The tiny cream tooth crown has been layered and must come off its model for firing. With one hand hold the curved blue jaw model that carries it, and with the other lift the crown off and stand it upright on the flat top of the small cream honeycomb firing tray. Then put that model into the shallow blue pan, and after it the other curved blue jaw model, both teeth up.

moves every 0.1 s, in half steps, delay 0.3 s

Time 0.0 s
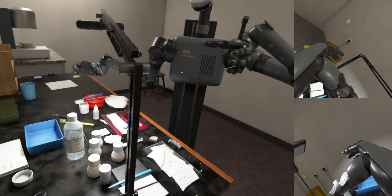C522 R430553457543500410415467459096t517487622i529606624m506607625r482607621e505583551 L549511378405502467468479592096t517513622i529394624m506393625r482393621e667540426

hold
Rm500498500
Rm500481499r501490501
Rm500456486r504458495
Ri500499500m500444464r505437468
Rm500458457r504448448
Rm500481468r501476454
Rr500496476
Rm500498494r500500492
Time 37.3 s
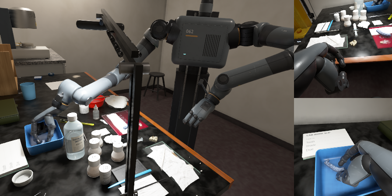C522 R404611392516588455401514491009t517528623i525564625m506544569r487541561e467558493 L549598426471590531557490582003t517467608i525440609m506456575r487460567e650504414

Rr500500501
Rm500500501
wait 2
R501496501
R501492501
R500486500
R499480501
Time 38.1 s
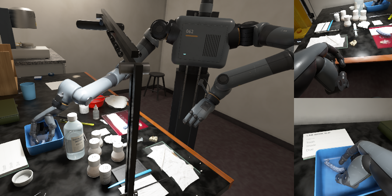C522 R403611392516588455401514491014t517526623i525568625m506544575r487540566e467558493 L549598426471590531557490582003t517467608i525440609m506456575r487460567e650504414

R500468500
R503456500
R512446505500504500500e491494516
R527442514501510501500
R555458529504516501500
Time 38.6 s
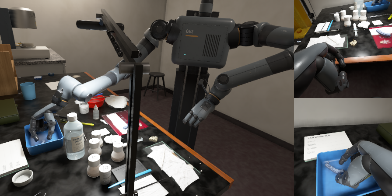C522 R404606392516588455401514491014t517526623i525568625m506544575r487540567e466558495 L549598426471590531557490582003t517467608i525440609m506456575r487460567e650504414

R579484541506520500500
R592498547503522500500
R594502549503522500500
R594502549506520500500e543524539
R597502549506520500500e542522537
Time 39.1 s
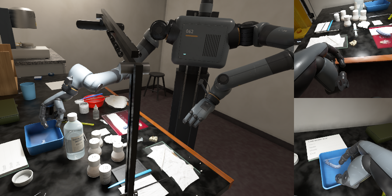C522 R414595397511589455401513502014t517526623i525568625m506544575r487540567e469561502 L549598426471590531557490582003t517467608i525440609m506456575r487460567e650504414

R597504549506522500500e547522532
R595504547506522500500e549520526
R595502547504522498500e551518525
R595504547504520498500e552516523
R597506549506520500500e552514521
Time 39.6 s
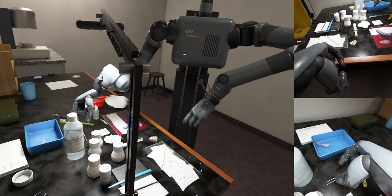C522 R439594411502590457403512522014t517526623i525568625m506544575r487540567e481568513 L549598426471590531557490582003t517467608i525440609m506456575r487460567e650504414

R595506547506522500500e552512518
R597508546506522500500
R594512546506522500500
R588516543504520501500
R579522538503518500500
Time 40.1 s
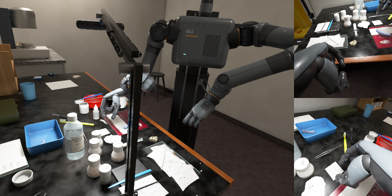C522 R464595424493591460410511541014t517526623i525568625m506544575r487540567e495572519 L549598426471590531557490582003t517467608i525440609m506456575r487460567e650504414

R562524530503512500500e532498516
R543522521503506500500
R522516512
R509506502501502499500
hold
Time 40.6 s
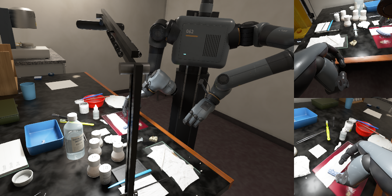C522 R485599434487592464418510556014t517526623i525568625m506544575r487540567e508572524 L549598426471590531557490582003t517467608i525440609m506456575r487460567e650504414

hold
R490512502500498500500t500502500i500497500
R480526504t500503499i500496499
R480532506500496500500t500502500i500498500
R486532503t500503500i500497500
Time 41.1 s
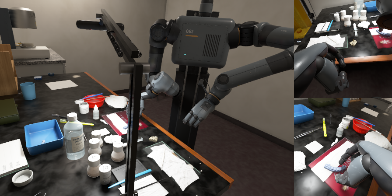C522 R488600436486593466419509558014t517526623i525568625m506544575r487540567e509572524 L549598426471590531557490582003t517467608i525440609m506456575r487460567e650504414

R492532503t500506499i499494499m500500498r500500498
R497528500t500499500i500499500m500500501r500501500
R500516500t500498500i500502500m500500501r500500501
Rt500497501m500500501r500500501
Rt499497501i500504501
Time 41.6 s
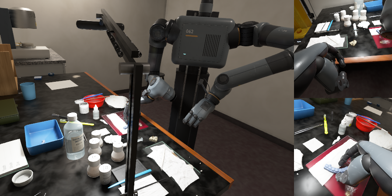C522 R484608436487593465418509556007t517530623i525562625m506544574r487540566e508571527 L549598426471590531557490582003t517467608i525440609m506456575r487460567e650504414

Rt499497501i500504501
Rt499500501i500501501
R500502500t500503501i500497501
R500500500
Rt499505500i499495500
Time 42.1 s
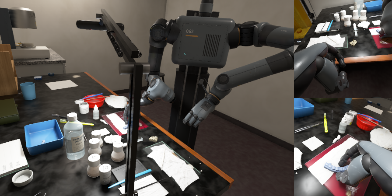C522 R484610436487593465418509556007t517530623i525563624m506544575r487540567e508571528 L549598426471590531557490582003t517467608i525440609m506456575r487460567e650504414

Rt499506500i499494500
Rt499505500
Rt500506498i500495498m500500499
Rt500510496i499491496m500500497r500500497
Rt501513495i499488494
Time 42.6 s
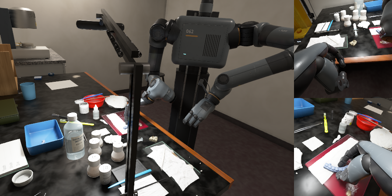C522 R484610436487593465418509556003t517532624i525559626m506544575r487540567e508571528 L549598426471590531557490582003t517467608i525440609m506456575r487460567e650504414

Rt501509497i499493497m500500497r500500497
Rt502507498i500495498m500500497r500500497
Rm500500497r500500497
Rm500500497r500501498
hold
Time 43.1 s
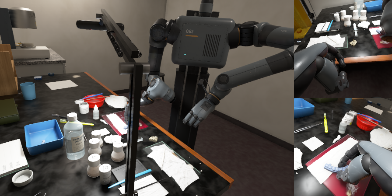C522 R484610436487593465418509556000t516534623i524557624m506544572r487540564e508571528 L549598426471590531557490582003t517467608i525440609m506456575r487460567e650504414

hold
R500498500e492500500
R500492500
R500486500t501506498
R501480501m500500499r500500499
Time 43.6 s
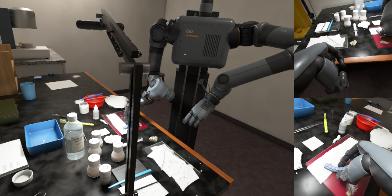C522 R484610436487593465418509556000t517534623i524558625m506544568r487541561e508571528 L549598426471590531557490582003t517467608i525440609m506456575r487460567e650504414

R503472500t501503499i500496499
R501470499
R500480500
hold
hold
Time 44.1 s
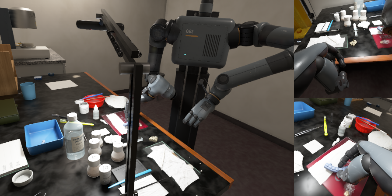C522 R484605437487593465418509556000t517535623i524557624m506544567r487541560e507571527 L549598426471590531557490582003t517467608i525440609m506456575r487460567e650504414

R500500500
R496498499500498500500
R477492490500488500500
R453484481500476500500
R438480476499468499500e444488508
R432478473499466499500e438484508
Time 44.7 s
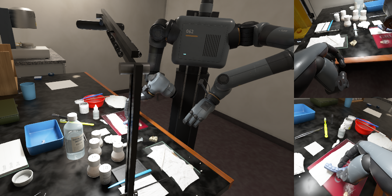C522 R484602436487593465417509555000t517535623i524557625m506544567r487541560e507571527 L549598426471590531557490582003t517467608i525440609m506456575r487460567e650504414

R430478473500464500500t501504499i500496498m500500499r500501499e441482508
R431478472500464500500t501506499i500494498e445480506
R431482472500466500500t501507498m500501498r500501498e446478505
R427484470500466500500t501508498i499493498m500501498e446476505
R427490470500464500500t501509498i499491497m500501498r500501498e449476505
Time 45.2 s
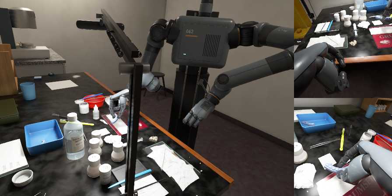C522 R467598429499593463404509527000t517535623i524556624m506544567r487542559e494568529 L549598426471590531557490582003t517467608i525440609m506456575r487460567e650504414

R428492472499464499500t502510497i499490496m500500498e451474503
R428494472499464499500e450472501
R427496470500464500500t502511497i499489496e450470495
R427498470500466500500i499490496e452470491
R427498470500466500500e453470486
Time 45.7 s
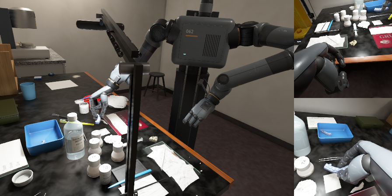C522 R448595422511593465401510495000t516536623i524555624m506545564r486543557e480562529 L549598426471590531557490582003t517467608i525440609m506456575r487460567e650504414

R427498470500464500500e451466482
R428500469499464499500e452464478
R428500469497466500500e452462472
R429502470500466500500t504511497
R429502470500464500500
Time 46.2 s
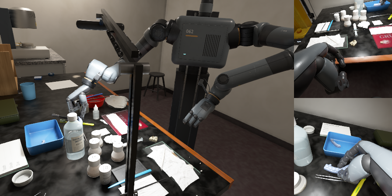C522 R429594414522593471408510462000t515537623i524555624m506545563r486543557e466554526 L549598426471590531557490582003t517467608i525440609m506456575r487460567e650504414

R428502469500464500500
R429506470500466500500
R434506471499468499500
R442508477499474499500
R457506482499484501500
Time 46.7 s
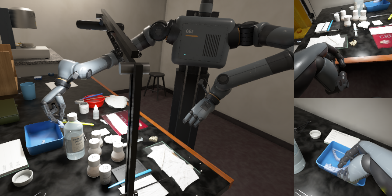C522 R410595406531593479425510434000t516537624i524555624m506545563r486543557e454543515 L549598426471590531557490582003t517467608i525440609m506456575r487460567e650504414

R478506491
hold
Rt503509497i499491497
R501500501500498500500t503505498i499495498
R500500500t503504499i499496499m500500501r500499501
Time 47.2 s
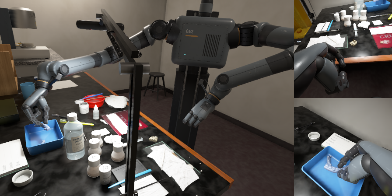C522 R398597401534593484437510423000t516537624i524555624m506545563r486543557e450539500 L549598426471590531557490582003t517467608i525440609m506456575r487460567e650504414

R499500499500500500500m500500502
R500502500r500499502
R503518503m500500502
R507538504500498500500
R506548503
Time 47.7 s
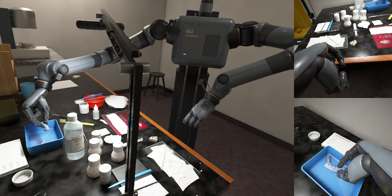C522 R398597401534593484437509423000t518536624i524556625m506545565r487542558e450539500 L549598426471590531557490582003t517467608i525440609m506456575r487460567e650504414

R501548501
R500538500
R500526500
R500518500
R500514500
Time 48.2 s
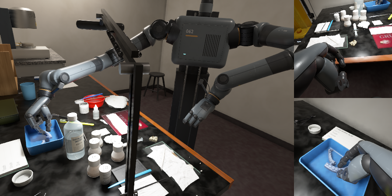C522 R399607402534593484438510422000t518536624i524556625m506545566r487542559e452542498 L549598426471590531557490582003t517467608i525440609m506456575r487460567e650504414

R500508500
hold
Rt501506498i500494498
Rt501508497i500493497m500500499r500500499
Rt501506498i500494498
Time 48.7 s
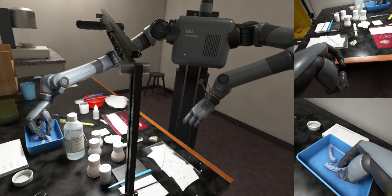C522 R399611401534593484438509422000t518536624i524556625m506545566r487542559e453543496 L549598426471590531557490582003t517467608i525440609m506456575r487460567e650504414

Rt501502500i500498500
R500500500t500499500i500501500m500500501r500500501
Rt500498500i500502500m500500501r500500501
Rt500498500i500503500
Rt500497500i500503500
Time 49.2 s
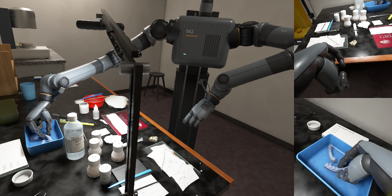C522 R399611402534593484438509422000t517535624i524556625m506545565r487542558e453543496 L549598426471590531557490582003t517467608i525440609m506456575r487460567e650504414

Rt501494500i501506500m500500501r500500501
Rt500492500i501509500m500499505r500499504
Ri501507500m500500505r500499505
Rm500500505r500499505
Rm500500504r500499504
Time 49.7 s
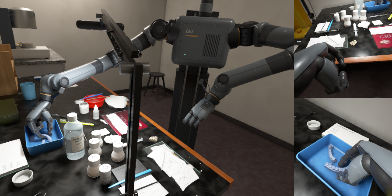C522 R399611402534593484438509422007t518530624i525561625m506545567r487542560e453543496 L549598426471590531557490582003t517467608i525440609m506456575r487460567e650504414

hold
Rm500500502
Rm500500501
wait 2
R500496500
R500492500
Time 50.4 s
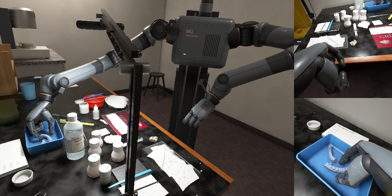C522 R399611402534593484438509422014t517525624i525567625m506544575r487540566e453543496 L549598426471590531557490582003t517467608i525440609m506456575r487460567e650504414

R501484501
R501478501
R500468500
R500460500
R501452501
R504442501
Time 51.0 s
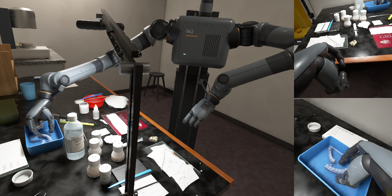C522 R399608402534593484438509422014t517525624i525567625m506544575r487540566e452542497 L549598426471590531557490582003t517467608i525440609m506456575r487460567e650504414

R516430506
R532424513
R552430521e490474561
R560444526
R559460525501498501500
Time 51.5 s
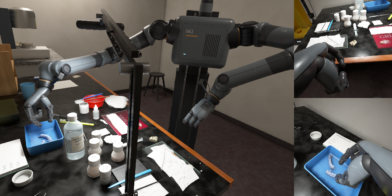C522 R400594402534593484438509422014t517525624i525567625m506544575r487540566e449538503 L549598426471590531557490582003t517467608i525440609m506456575r487460567e650504414

R546472518
R526486510
hold
hold
hold
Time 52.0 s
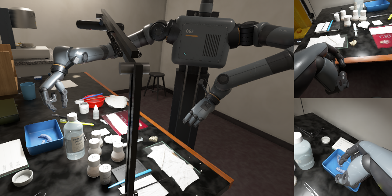C522 R414580408533593485438509422014t517525624i525567625m506544575r487540566e449534518 L549598426471590531557490582003t517467608i525440609m506456575r487460567e650504414

hold
hold
hold
hold
hold
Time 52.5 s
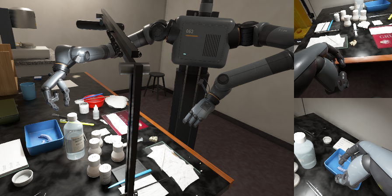C522 R415580408533593485438509422014t517525624i525567625m506544575r487540566e449534519 L549598426471590531557490582003t517467608i525440609m506456575r487460567e650504414

hold
hold
hold
hold
hold
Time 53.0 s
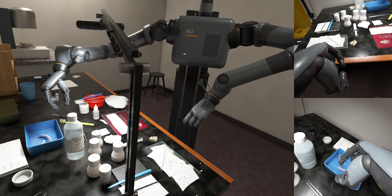C522 R415580408534593485438509422014t517525624i525567625m506544575r487540566e449534519 L549598426471590531557490582003t517467608i525440609m506456575r487460567e650504414

done
